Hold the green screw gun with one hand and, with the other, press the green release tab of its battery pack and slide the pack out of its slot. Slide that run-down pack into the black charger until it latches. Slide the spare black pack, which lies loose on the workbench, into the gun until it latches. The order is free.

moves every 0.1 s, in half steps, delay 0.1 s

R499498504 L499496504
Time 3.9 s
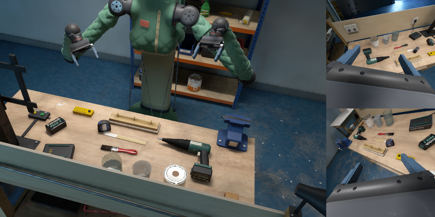C543 R406736596549551429413521456110e345801712 L562692550460543419420526554110e652768627

L499498502
L499502491502500501500
R499498502 L495510475506500502500
L492518458511500504500
L490528438515498505500e486492477
L486540423520498504500e485488473
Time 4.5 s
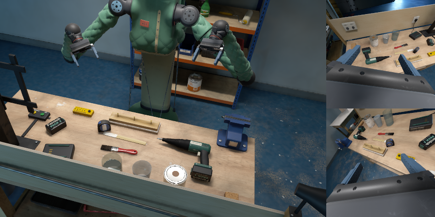C543 R406736596549551429413521456110e345801712 L561695543459547422419521555110e651767624

L485552412522498503500e481488467
L483564405524496503500e478488464
L482578396526494504500e474486461
L482590390529492502500e473482458
L484604388530490499500e470480455
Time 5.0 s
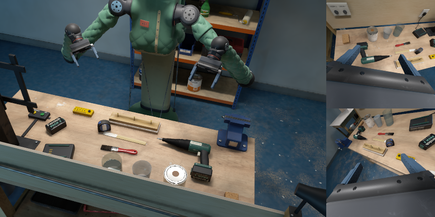C543 R406736596549551429413521456110e345801712 L557714515460563434417505555110e646763615

L489612392530488497500e470478455
L495616400528486496500e470476455
L503620407527486494500e469476457
L513620416526484491500e469474457
L522612427524484491500e472474462
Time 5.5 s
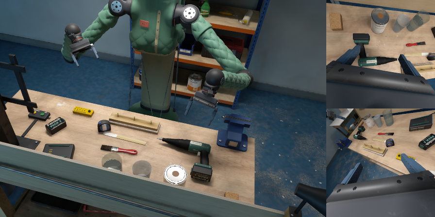C543 R406736596549551429413521456110e345801712 L556747486470581451411494545110e639755604

L530608436521482487500e472474462
L535594446516484488500e473476466
L541582456514484490500e474478469
L540568464512486489500e475480471
L535552473509488490500e477486474
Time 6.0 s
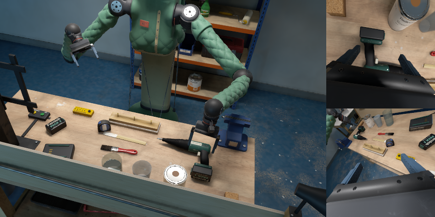C543 R406736596549551429413521456110e345801712 L565774470485592463404496529110e635748598

L531536482506490494500e479490479
L520522489504494495500e482494484
L509510499
hold
L499494502
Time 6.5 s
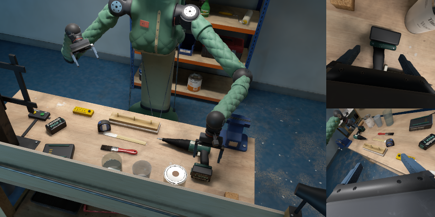C543 R406737596549551429413521456110e345801712 L571783466492594467403500524110e634746596

hold
hold
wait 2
L499494504
L498492506
hold
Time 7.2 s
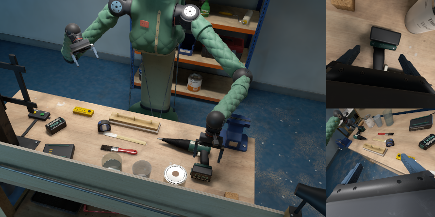C543 R406736596549551429413521456110e345801712 L571782466492594467403500524110e634746596

hold
hold
L499502504509498499465
L501510504518498495500
L499516504527498494500
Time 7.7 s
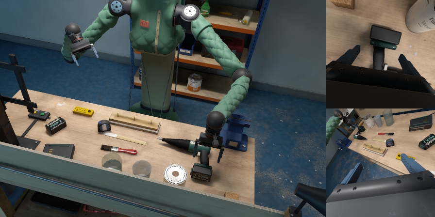C543 R406736596549551429413521456110e345801712 L571783466493596473403500523100e632746594

L501520504531498493500
L500518506532498491500
L502518507528498492500
L501522504518498495500
L499532504509498497500
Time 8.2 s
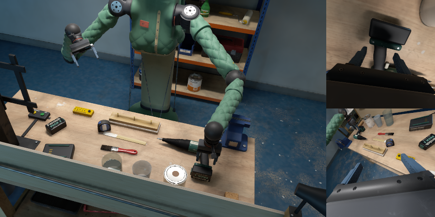C543 R406737595549551429413522456110e345801712 L571791467499600499402500521075e620744585

L499536502
L498538499
L500534500500500500500
L500528500
L499516502
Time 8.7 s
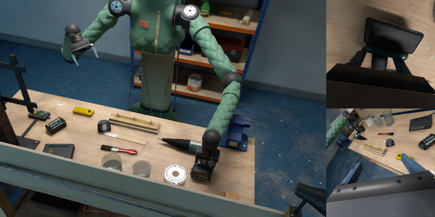C543 R406736596549551429413521456110e345801712 L571801466500600501402500521075e617747585

hold
hold
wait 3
L499496502500500500460
L499496502500500500460
L499496502500500500460
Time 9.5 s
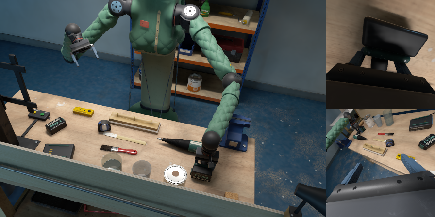C543 R406736596549551429413521456110e345801712 L571802466500600500402500521073e617748585

L501496502500500500460
L499496504500500500460
L501496504500502500490
L499496504500502500490
L499496504500502500490
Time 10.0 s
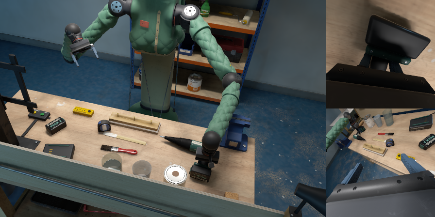C543 R406736596549551429413521456110e345801712 L571802466500600500402500520044e617748585

L499496504500502500490
hold
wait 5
L501486504491502503500
L501476504481502507500
L504464507472502508500
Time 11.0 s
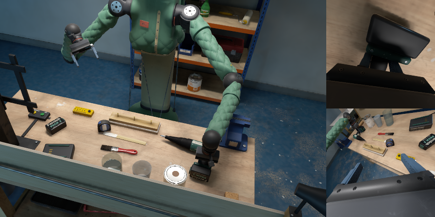C543 R406737595549551429413522456110e345801712 L571801467499600496402500520043e618748586

L501456509467502511500
L503454511465502512500
L502452513465502512500
L504454516467502513500
L503454518467504513500
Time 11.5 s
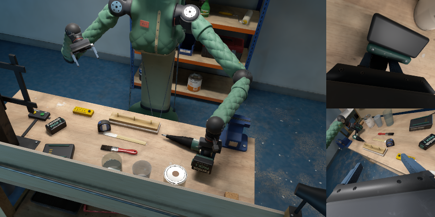C543 R406736596549551429413521456110e345801712 L572791469489592462402496520043e639750601

L504454520465504512500
L506454523465502510500
L507454525467502511500
R500496500 L504450526469504511500
R510492480498492499500 L497424522479506508500
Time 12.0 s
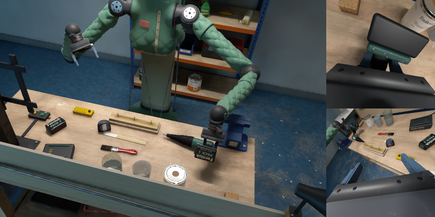C543 R406736595549551429413521456110e345801712 L574782474480573435403493523043e654750616

R524486457494482500500 L486396517490508505500
R536480436491476501500 L470384516498508508500
R544476424489472501500e525490392 L458386523498514506500
R547472420489470501500e533490387 L439400529496522507500
R549472421490468499500 L424416537495528509500
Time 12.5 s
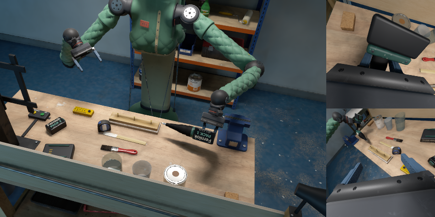C543 R417731576564547439426517435110e349799688 L564757479469568434407493537043e656743616

R549472421490468499500 L414430543493530508500
R550470419489468501500 L409434545493534508500
R547472420489470501500e547476393 L407444545493534508500
R548474418487470500500e556476394 L404450546493534508500
R548472418487468500500e556468394 L404460548495534509500
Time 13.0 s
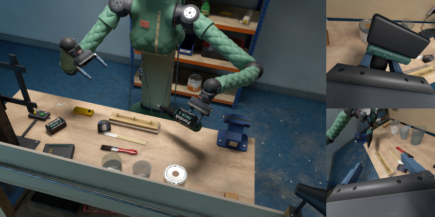C543 R431725553580542457449509414110e360792660 L539744490446560442424494565043e652744612

R547472422489470501500e554460399 L411468546495534509500
R551474422489468501500e560456401 L406474548493536508500
R554478425489468501500e563454404 L408480549496534507500
R562482429489468501500e567454410 L408484549496534507500
R567488437489468501500e570454415 L409484550496534507500
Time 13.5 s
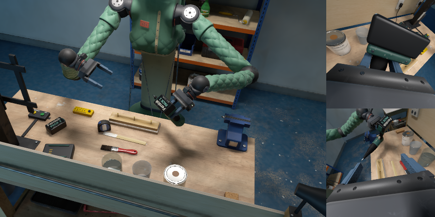C543 R446719530590540480479500402110e375780634 L515740501426553458449497586043e644750606

R575496446487468500500e572456424 L411484550496534507500
R581502454487468500500e576458431 L417484546496532507500
R586504459489468501500e579456434 L434486536496526505500
R580508466489470501500e575456439 L459488525499516502500
R561506477492478500500 L480488517504508501500
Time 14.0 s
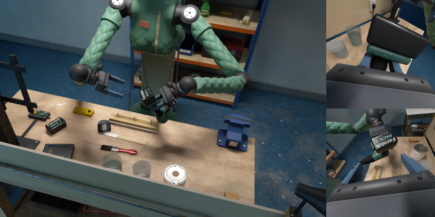C543 R467721517592539503508490401110e390771619 L496739511415547475472501596043e635755601

R540500487496486501500 L491488510504504501500
R516498495498492501500
R506496500 L496492505504500499500
hold
hold
